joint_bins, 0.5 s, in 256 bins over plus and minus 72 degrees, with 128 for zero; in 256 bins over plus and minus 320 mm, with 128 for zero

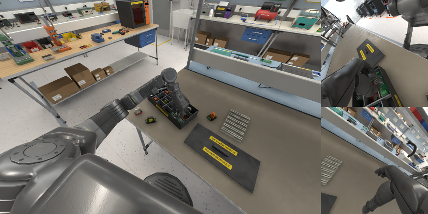R joints 136 84 -106 120 -105 95 -121, 381 -424 1173, 0 0 -100, 88 -48 0, 96, tips 15 -12 123, 21 106 124, 4 106 125, -13 107 122, -28 104 102. L joints 52 24 -43 85 86 -98 -68, 437 87 931, 0 0 -100, 44 90 0, 13, tips 15 -27 124, 16 -65 125, 7 -45 63, -10 -42 56, -22 -42 51. Torso joints 334. Base. Head 23 49. Camera 70 29 1422, 59 26 -76, 40 -92 -1

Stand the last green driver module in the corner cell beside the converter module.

128 128 128 128 128 128 128 255 128 128 128 128 128 128 128 128 128 128 128 128 128 128 128 124 128 126 125 125 132 123 33 128 134 129 127 123 129 128 128 128 128 128 128 128 128 128 128 128 128 128 128 128
